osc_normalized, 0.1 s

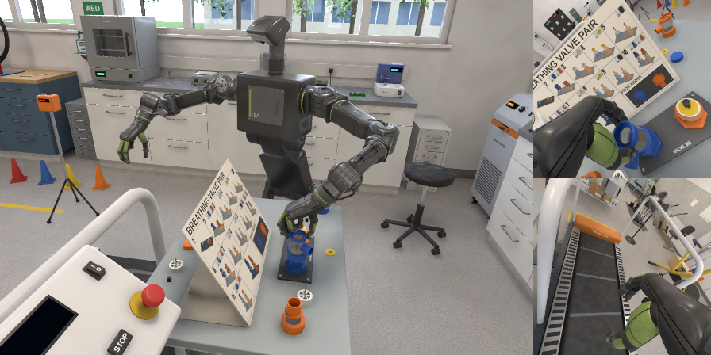R 454 -363 181, 1 3 -100, 99 -15 1, 64, tips 15 7 124, 24 86 126, 6 86 125, -10 41 66, -22 39 59. L 523 357 131, 0 0 -100, -32 95 0, 42, tips 15 -18 124, 23 -74 125, 6 -75 125, -10 -41 57, -21 -40 52. Base. Camera 1289 674 692, -79 -44 -43, -49 87 3

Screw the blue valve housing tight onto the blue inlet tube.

[0.002, 0.001, 0.000, 0.000, 0.000, 0.000, -0.33, 0.000, 0.000, 0.000, 0.000, 0.000, 0.000, 0.000, 0.000, 0.000, 0.000, 0.000, 0.000, 0.000, 0.000, 0.000, 0.003, -0.007, -0.002, -0.005, -0.001, -0.328, 0.42, 0.000, 0.000, 0.000, 0.000, 0.000, 0.000, 0.000, 0.000, 0.000, 0.000, 0.000, 0.000, 0.000, 0.000, 0.000, 0.000, 0.000, 0.000]
